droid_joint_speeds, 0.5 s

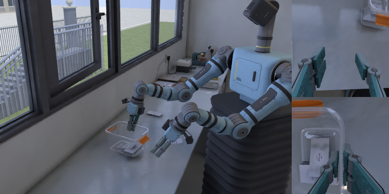R joints 45 10 63 2 -96 -130, 544 -307 114, 20 -10 -97, -81 -57 -11, 5. L joints 40 -14 79 14 -96 -32, 540 22 176, 32 -45 -83, -70 -70 11, 53. Torso joints 408. Camera 1015 937 792, -38 -85 -35, -91 40 2

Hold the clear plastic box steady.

[0.28, 0.31, -0.72, 0.17, 0.42, -0.11, 1.00, 0.00, 0.00, 0.00, 0.01, 0.00, 0.00, 0.55, 0.000]
